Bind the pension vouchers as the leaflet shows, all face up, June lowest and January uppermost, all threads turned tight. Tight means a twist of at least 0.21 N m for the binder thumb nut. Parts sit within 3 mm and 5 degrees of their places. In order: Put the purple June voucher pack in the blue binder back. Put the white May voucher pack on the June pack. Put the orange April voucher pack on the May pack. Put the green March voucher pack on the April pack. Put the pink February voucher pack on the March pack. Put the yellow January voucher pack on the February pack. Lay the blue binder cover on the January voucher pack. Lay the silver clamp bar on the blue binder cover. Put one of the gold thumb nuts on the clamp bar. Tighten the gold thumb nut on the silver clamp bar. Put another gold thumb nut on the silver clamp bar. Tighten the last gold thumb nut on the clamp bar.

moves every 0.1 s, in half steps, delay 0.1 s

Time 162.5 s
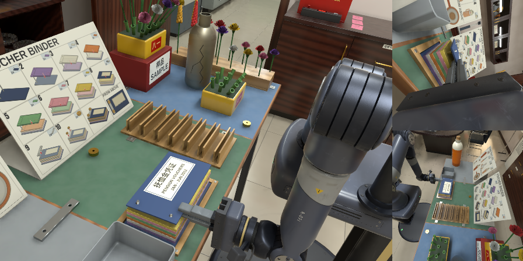C536 R503643373408505538496400502012e555555346

hold
R505500504
R525500512
R545496522497502501500
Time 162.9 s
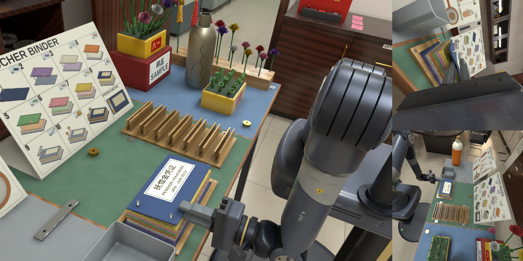C536 R505643374408504538496400502013e556555345

R549482524492508503500
R534468518482518508500
R504464510470530511500
R477464504459540516500
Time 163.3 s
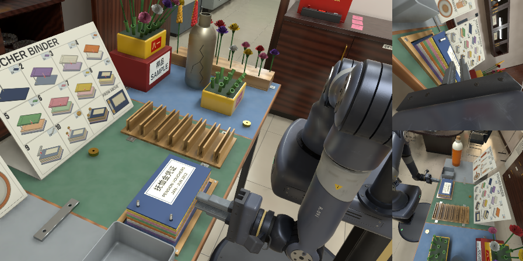C536 R511637377413506549503401516013e561549345

R462468502455546516500
R459472501455546516500
R458476498455544516500
R457480495455542516506
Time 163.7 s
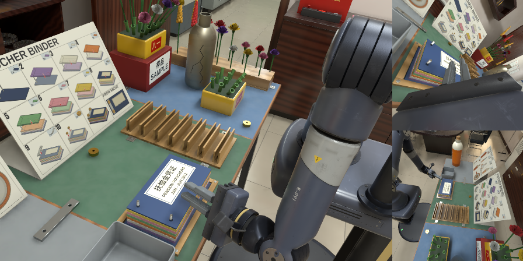C536 R502631377433518573525414544013e555539354

R454482497457542517500
R449486497457544517507
R445490497457544517500
R442492498455544516505
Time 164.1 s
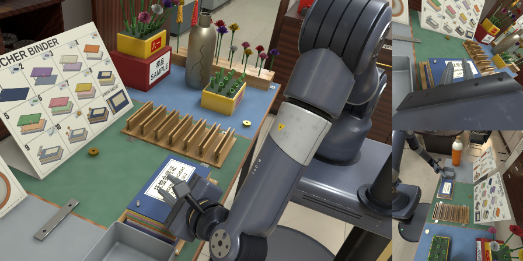C536 R491628376456537582553436556023e547535362

R439496501455544516500
R438500503457546517504
R438508503459546516500
R438512505457546515504
